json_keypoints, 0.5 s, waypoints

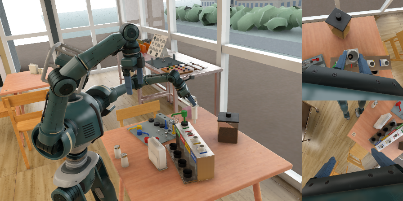R 406 -94 1466, 0 0 -100, 0 100 0, 110. L 542 456 1163, 53 15 -84, 27 -96 0, 34. Base. Camera 788 -996 1804, -31 87 -38, 95 30 -8
{"right": {"points": [406.1, -93.9, 1586.3, 406.1, -158.8, 1466.2, 406.2, -28.8, 1466.3]}, "left": {"points": [479.2, 437.2, 1263.4, 549.7, 429.8, 1162.9, 535.0, 481.5, 1163.1]}, "base": [0.0, 0.0, 0.000]}

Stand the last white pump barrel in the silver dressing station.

{"right": {"points": [405.7, -93.8, 1586.3, 405.8, -158.7, 1466.3, 405.9, -28.7, 1466.4]}, "left": {"points": [455.8, 388.0, 1233.2, 524.8, 373.5, 1132.7, 516.0, 424.5, 1132.6]}, "base": [-0.2, 0.0, 0.000]}
